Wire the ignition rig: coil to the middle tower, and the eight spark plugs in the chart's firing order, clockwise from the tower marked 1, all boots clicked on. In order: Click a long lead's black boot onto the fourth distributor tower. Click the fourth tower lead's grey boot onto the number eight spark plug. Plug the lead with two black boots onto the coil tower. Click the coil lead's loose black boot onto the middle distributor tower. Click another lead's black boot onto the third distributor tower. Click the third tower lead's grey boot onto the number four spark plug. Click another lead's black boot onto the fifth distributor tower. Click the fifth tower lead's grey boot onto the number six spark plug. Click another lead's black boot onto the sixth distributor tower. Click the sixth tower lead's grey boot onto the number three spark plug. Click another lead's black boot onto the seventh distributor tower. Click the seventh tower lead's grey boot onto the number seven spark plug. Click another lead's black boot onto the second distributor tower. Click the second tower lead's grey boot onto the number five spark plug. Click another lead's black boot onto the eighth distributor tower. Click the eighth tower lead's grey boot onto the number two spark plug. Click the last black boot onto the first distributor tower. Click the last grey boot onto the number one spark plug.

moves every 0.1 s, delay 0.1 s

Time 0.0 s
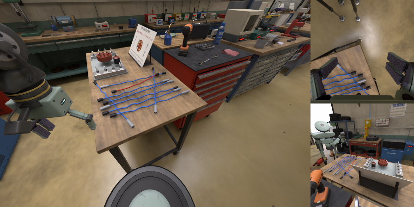C545 R435572295500600500401500488120e426540210 E493545

hold
R500497500
R500491500e500491500
R500485500e500484500
R500484500e500483499
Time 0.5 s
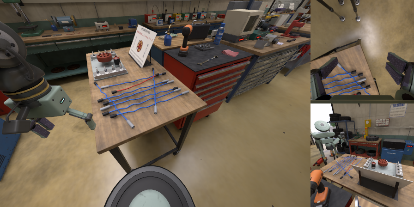C545 R435571295500600500401500488120e426540210 E493545

R500490500e500489500
R500497500
hold
hold
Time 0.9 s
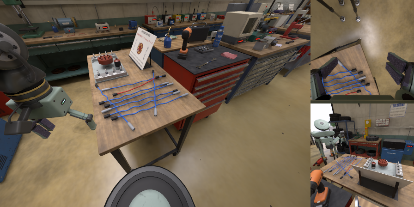C545 R435572295500600500401500488120e426540210 E493545

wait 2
E493499
E472495
E444490
E423486
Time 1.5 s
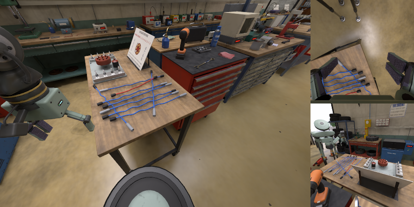C544 R433572292500600500401500484120e427540207 E491545

E423487
E445491
hold
hold
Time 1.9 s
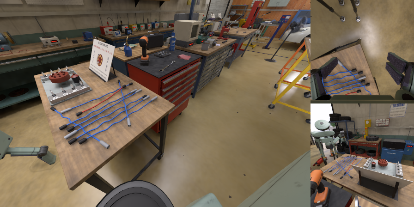C541 R418573268500600500411500455120e437541185 E474542

hold
hold
hold
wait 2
Re493508501
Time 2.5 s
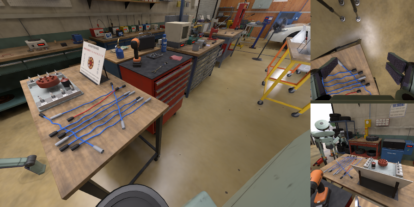C541 R416573264500600500413500451120e439541182 E471541

Re485518503
Re482522506
hold
hold
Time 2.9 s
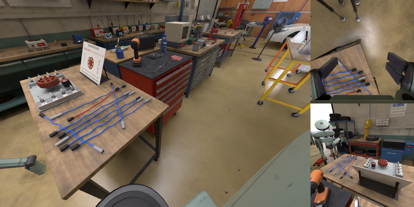C541 R416573264500600500413500452120e434548183 E471541

Re498502501
hold
hold
hold
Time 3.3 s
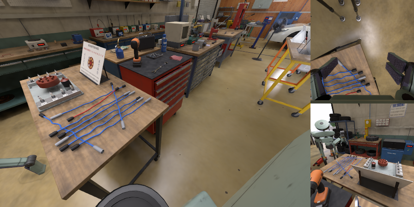C541 R416573264500600500413500452120e433549184 E471541

B500502499
B500505498
B500509498
B500512497
B500515495
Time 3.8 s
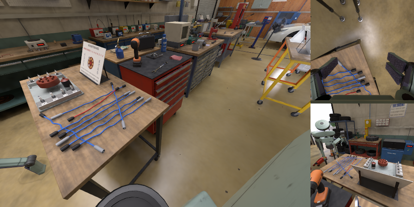C541 R416573264500600500413500451120e433549184 E471541

B500518494
B500521494
B500523493
B500526492
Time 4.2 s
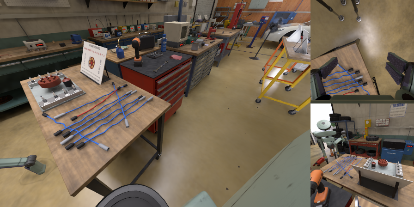C541 R416573264500600500413500451120e433549184 E471541

B500528492
B500531491
B500533490
B500535489
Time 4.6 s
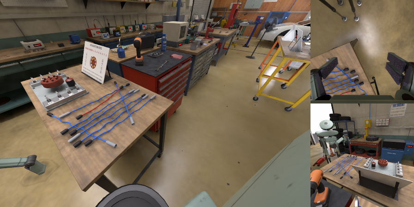C541 R416573264500600500413500451120e433549184 E471541

B500537489
B500539488
B500540488
B501541488
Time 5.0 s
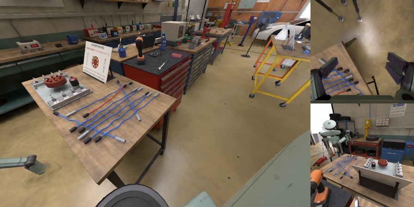C541 R416573264500600500413500451120e433549184 E471541

B501543487
B500543487
B500544486
B500544487
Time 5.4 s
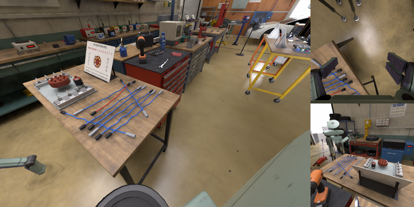C541 R416573264500600500413500452120e433549183 E471541

B500544487
B500545486
B501544487
B501543487
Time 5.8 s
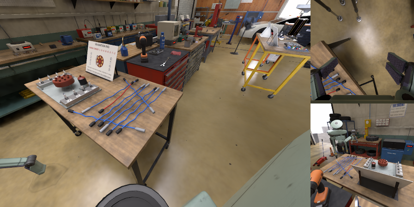C541 R416573264500600500413500451120e433549184 E471541

B500543487
B500542487
B500540488
B500540488
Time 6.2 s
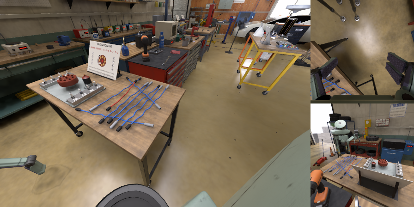C541 R416573264500600500413500451120e433549184 E471541

B500538489
B500536489
B500534489
B500532490
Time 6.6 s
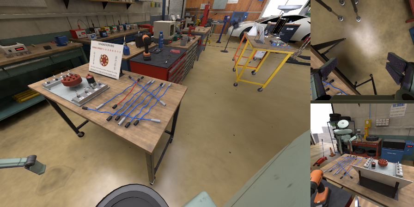C541 R416573264500600500413500451120e433549184 E471541

B501530491
B501528492
B500526492
B499523493
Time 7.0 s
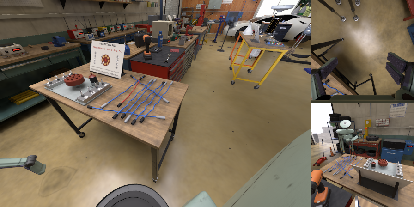C541 R416573264500600500413500451120e433549184 E471541

B500520494
B500517495
B500514496
B500511497
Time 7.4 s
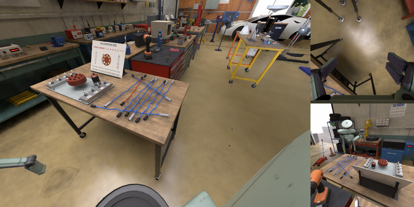C541 R416573264500600500413500451120e433549184 E471541

B500508497
B500505498
hold
B502503499
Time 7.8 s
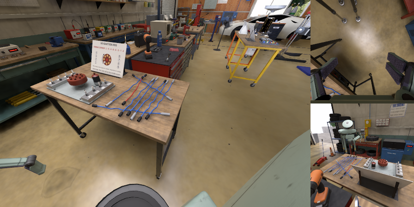C541 R416573264500600500413500451120e433549184 E471541

B506507498
B511512496
B515516493
B518520491
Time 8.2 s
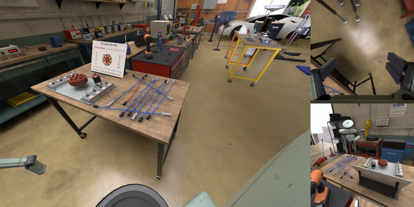C541 R416573264500600500413500451120e433549184 E471541

B522524490
B526529489
B529532488
B531534486
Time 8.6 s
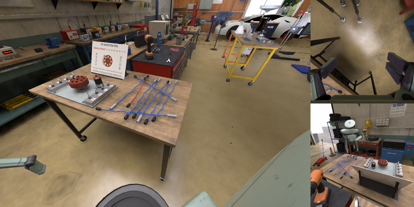C541 R416573264500600500413500451120e433549184 E471541

B534536485
B536539484
B537541484
B538541483
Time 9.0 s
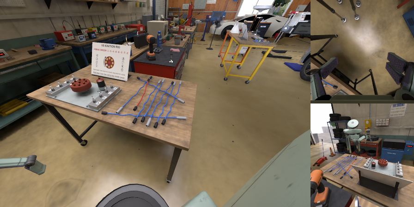C541 R416573264500600500413500451120e433549184 E471541

B538541483
B538541483
B538541483
B538541483
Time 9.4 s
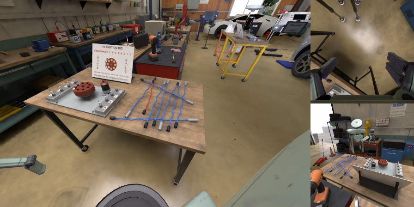C541 R416573264500600500413500451120e430549185 E471541

B536539485
B533536486
B531534486
B529532487
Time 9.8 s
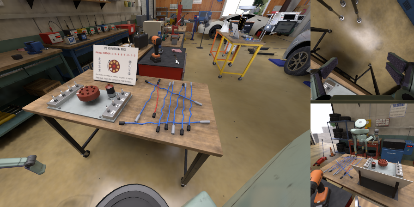C541 R416573264500600500413500451120e433549184 E471541

B526528488
B522524490
B518520492
B515516494
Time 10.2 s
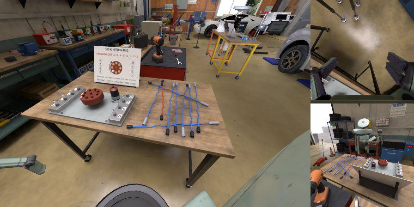C541 R416573264500600500413500451120e433549184 E471541

B511512495
B506507497
hold
hold
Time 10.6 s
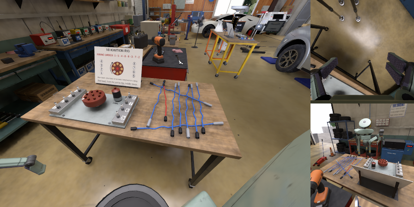C541 R416573264500600500413500451120e434549183 E471541

hold
hold
hold
hold
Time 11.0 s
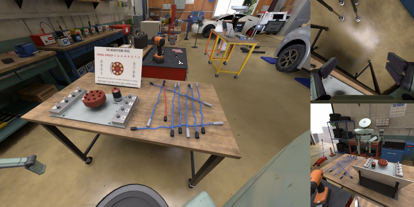C541 R416573264500600500413500451120e433549184 E471541

hold
R501500501500501500500
R502499505501503500500
R504498509502505500500
R507498513502508500500e495498506
R510497518503511501500e493497509
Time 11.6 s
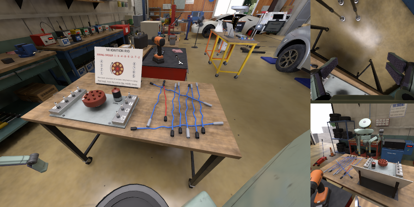C541 R417572266500600501411501455120e432549185 E471541

R512495522504513501500e491498510
R516495525505516501500e489499513
R520494527506519500500e488499515
R524493530507521500500e487499517
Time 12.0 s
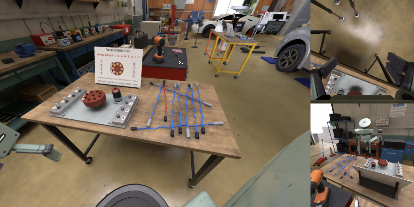C541 R423571276499600507403501474120e428548190 E471541

R528492533508523501500e485499521
R534491533508526501500e485498523
R540490533509529500500e484499526
R544490531510530500500e485499528
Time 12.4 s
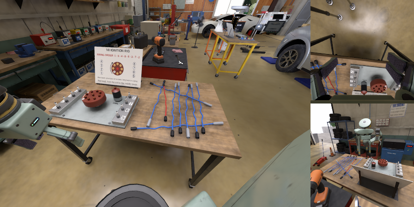C541 R435567290502598517401500511120e422546199 E471541

R550489529510532501500e485497532
R556488526511534500500e485498534
R562487522512537500500e486499536
R566487516513539500500e487499539
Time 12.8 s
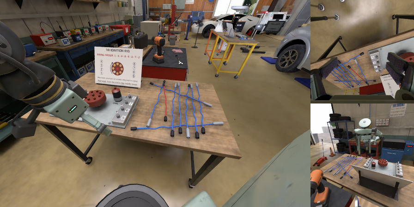C541 R457562303512595528417494556120e415545213 E471541

R567488511514538499500e490499541
R569488509515537498500e491499543
R570489512518536498500e494499547
R571490520521533496500e497499550
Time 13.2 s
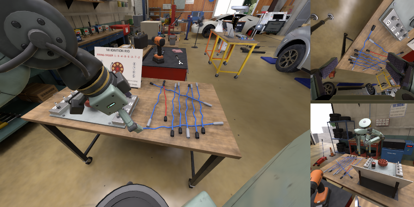C541 R487557309530589535461478590120e410543231 E471541

R568490533524527494500e499499550
R559491544526519492500e502500545
R550492549526513491500e503501538
R546492550526511490500e504502535
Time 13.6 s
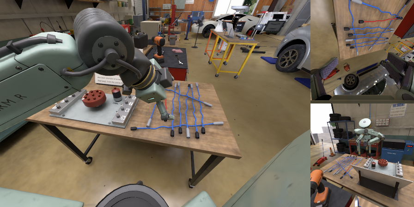C541 R516552323551573546497448585120e411541253 E471541

R543494544525510490500e505501529
R542496535525511490500e506501526
R543498524525514491500e507501525
R543500510523517492500e508499523
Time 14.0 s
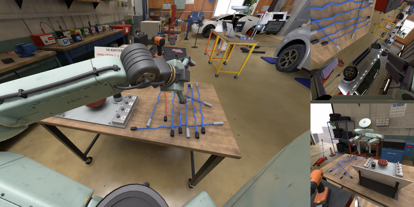C541 R536550343569545558501420560120e414540268 E471541

R544502496522520492500e509500523
R543502482520523492500e510501523
R540501470518526491500e510502523
R535498461515528491500
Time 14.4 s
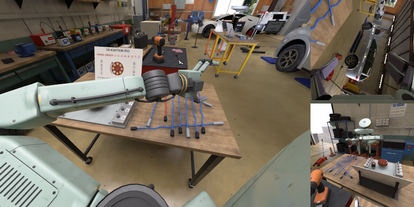C541 R556550342588519544505405530120e418539279 E471541

R529496452512530492500e510504522
R520492450509530493500e509504519
R511492448507531495500e509503517
R503494448505531499500e509502515
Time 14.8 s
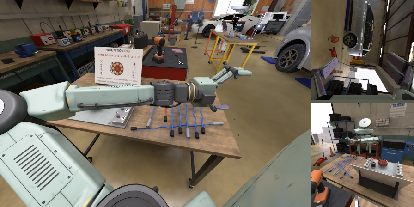C541 R569548322600502504502400509120e423541289 E471541

R495498451503530504500e508504514
R489504457503528509500e508504514
R484511465504525514500e509503514
R481518473505522519500e510503515
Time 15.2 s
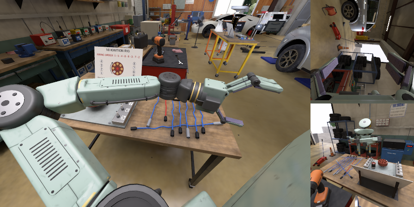C541 R568547300591508460509400501120e426542295 E471541

R478524481506518523500e511502514
R476528490508514525500e511500513
R474530498509510528500e512499513
R474530507510506528500e512499512
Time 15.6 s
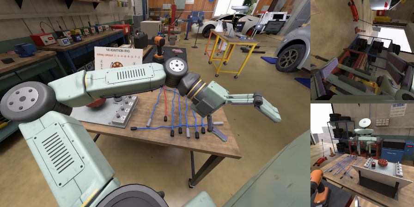C541 R558557291570539440538409486120e430543300 E471541

R474528514511503528500e512498511
R475524520512499527500e513497510
R476520525514496527500e513496510
R476516527514494525500e512496509
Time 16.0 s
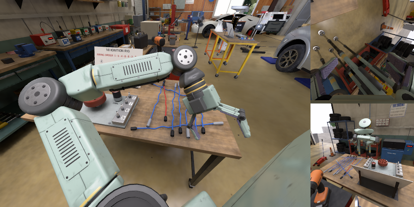C541 R547569296544571445570435471120e435543305 E471541

R478511528513492522500e510496507
R480507529514490520500e510497507
R482503527513490517500e509497506
R484501525512490515500e508497505
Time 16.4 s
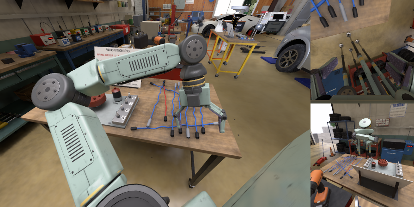C541 R537574307521591465590468471120e439542309 E471541

R485499523511490513500e508497504
R487498520510491511500e507498504
R490497517509492508500e505498503
R492496514507493507500e504498503
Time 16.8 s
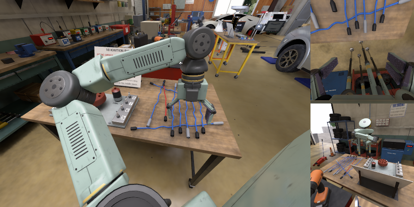C541 R531574317506598482598490481120e442541311 E471541

R494497510505495505500e504499502
R496498507504496503500e502500501
R497499504502498502500
hold
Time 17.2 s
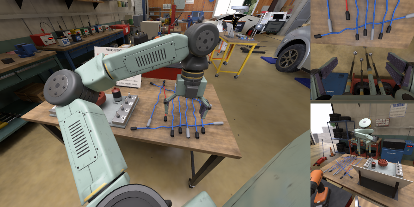C541 R528572322500600491599499489120e444541312 E471541

hold
R500501500500500500460
R502507503500500500460
R503515506498500500460
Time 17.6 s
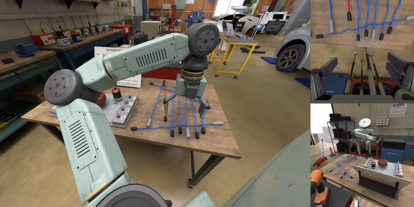C541 R528573322499600491599500489119e444541312 E471541

R505527511496500500460
R507537515496500501460
R509541517495500501460
R509539517495500500460e507524514
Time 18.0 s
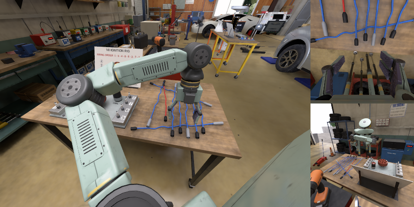C541 R530586328498599485599501489088e446546316 E471541

R506529512497500500460e504520510
R504520508499500500460
R502508504500500500468
hold
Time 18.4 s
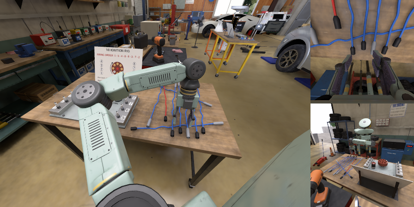C541 R533598333498598480599500489051e448554320 E471541

hold
hold
R501511503
R502522506
